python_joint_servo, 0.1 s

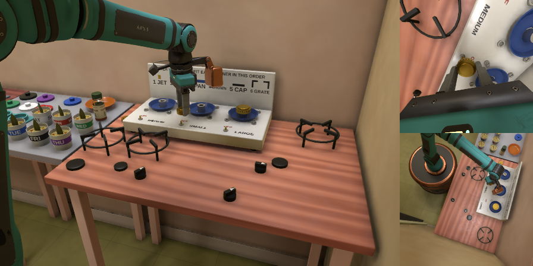R joints -6 9 99 0 72 36, 728 73 106, 0 0 -100, 49 87 -1, 43. Camera 45 -569 522, 67 56 -48, 63 -77 -2
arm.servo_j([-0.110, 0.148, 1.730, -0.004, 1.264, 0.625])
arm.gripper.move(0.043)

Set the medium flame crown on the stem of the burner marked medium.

arm.servo_j([-0.192, 0.191, 1.657, 0.000, 1.289, 0.902])
arm.gripper.move(0.033)
